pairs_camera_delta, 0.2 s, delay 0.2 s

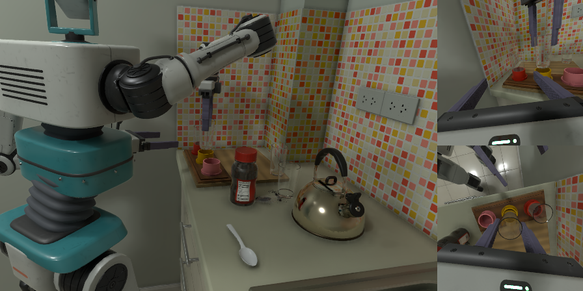R -43 -74 1062, -5 95 32, 13 -31 94, 57. L -205 -24 1113, 76 -5 65, 64 28 -72, 128. Base. Camera 437, 5 -95 -32

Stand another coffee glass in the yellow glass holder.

R: position x=+0 y=+3 z=+1 rotation rx=+0.0 ry=+0.0 rz=-0.1 grip=-5 | L: position x=+0 y=+0 z=+0 | base forward=+0 left=+0 turn_left=+0.0
